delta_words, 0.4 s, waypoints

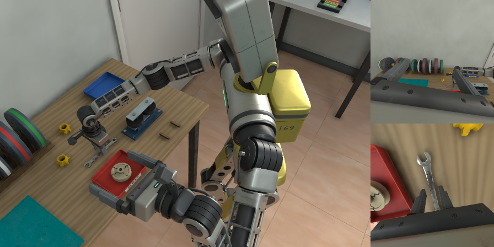R -353 1044 716, 0 100 -1, -80 0 60, 31. L -150 569 333, -87 7 50, 50 24 83, 110. Base. Camera 1069, 0 77 63, 100 0 0

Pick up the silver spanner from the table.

R down 11 tipaway 0 B500500500
